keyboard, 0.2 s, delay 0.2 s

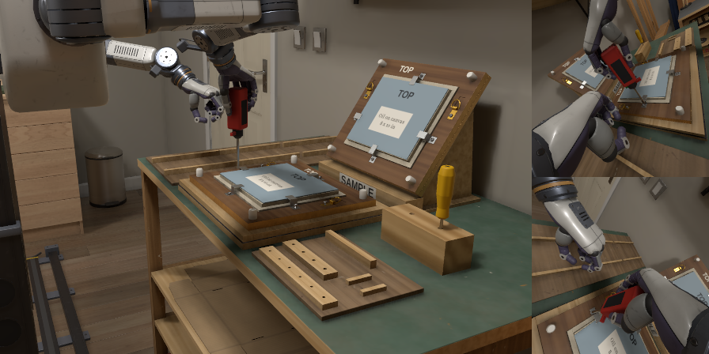R -84 272 1446, 4 100 -4, 47 1 88, 35, tips 14 21 124, 20 72 125, 3 72 125, -13 71 121, -27 68 110. L -157 332 1540, 19 97 -17, -89 24 38, 5, tips 17 -33 106, 18 -61 108, 6 -43 74, -9 -40 65, -22 -39 59. Base. Camera 493, 0 30 95, 100 0 0

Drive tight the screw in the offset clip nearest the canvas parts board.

R> d1 f4 s1 x15
